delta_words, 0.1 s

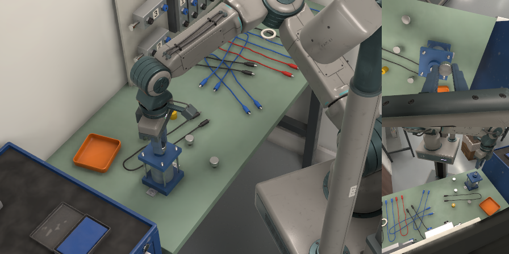R -129 1153 1000, 1 100 0, -31 0 -95, 24. Base. Camera 1336, -4 74 67, 100 5 0

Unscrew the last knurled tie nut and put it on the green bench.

R left 3 up 21 away 32 cw 20 close 23
